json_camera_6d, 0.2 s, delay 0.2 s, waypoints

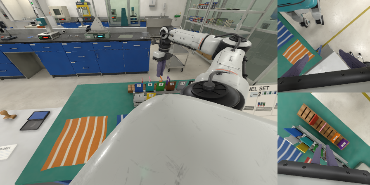R 150 -128 693, 0 75 67, 82 -38 43, 18. L -377 210 82, 0 74 67, -47 59 -66, 128. Base. Head -62 42. Camera 549, 0 -74 -67
{"right": {"position": [0.150, -0.128, 0.693], "rotation": [-0.574, -0.547, 0.610, 0.819, -0.380, 0.429], "gripper": 0.018}, "left": {"position": [-0.377, 0.210, 0.082], "rotation": [0.884, 0.313, -0.347, -0.468, 0.591, -0.657], "gripper": 0.128}, "base": [0.000, 0.000, 0.000], "head": [-1.082, 0.731]}

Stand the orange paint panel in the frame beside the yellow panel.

{"right": {"position": [0.169, -0.151, 0.718], "rotation": [-0.317, -0.639, 0.701, 0.949, -0.209, 0.238], "gripper": 0.018}, "left": {"position": [-0.377, 0.210, 0.082], "rotation": [0.884, 0.313, -0.348, -0.468, 0.591, -0.657], "gripper": 0.128}, "base": [0.000, 0.000, 0.000], "head": [-1.081, 0.731]}
